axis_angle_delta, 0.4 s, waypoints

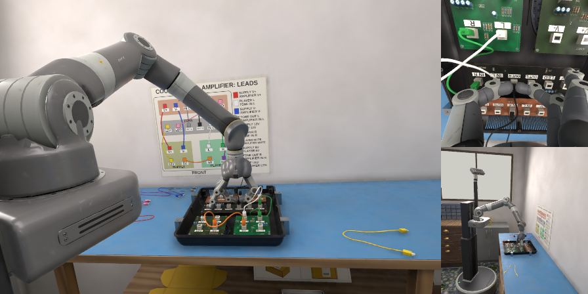R 645 -28 51, 0 1 -100, -37 93 1, 4, tips 0 -15 159, 30 102 173, 0 12 161, -30 101 173. Base. Camera -128 -424 437, 85 50 -19, 49 -87 -8

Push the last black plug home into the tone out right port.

position: -0.1 -0.1 0.1; rotation: 0.92 0.39 -0.08 0.3; gripper: 1.5; thumb: 0.0 -0.5 -0.1; index: 0.0 2.2 -1.5; middle: 0.0 0.6 -0.1; ring: 0.0 2.3 -1.5
base: 0.0 0.0 0.0
